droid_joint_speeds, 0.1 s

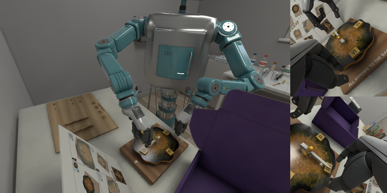R joints 76 21 -83 63 84 -46 -20, 604 -67 896, 2 -2 -100, 55 83 0, 28, tips 15 18 125, 16 78 126, 6 44 74. L joints 46 30 -57 102 36 -65 22, 493 80 871, 0 0 -100, -81 58 0, 4, tips 15 -33 125, 16 -60 125, 7 -44 74. Torso joints 339. Base. Camera 953 16 1288, -85 -18 -50, -24 97 5

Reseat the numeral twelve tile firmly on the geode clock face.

[-0.05, -0.32, 0.12, -0.53, 0.25, -0.10, -0.88, 0.77, 0.000, -0.011, 0.005, 0.000, 0.000, 0.000, 0.003, -0.011, 0.005, 0.00, 0.00, 0.00, 0.00, 0.00, 0.00, 0.00, 0.96, 0.000, 0.000, 0.000, 0.000, 0.000, 0.000, 0.000, 0.000, 0.000, 0.000, 0.000, 0.000, 0.00]
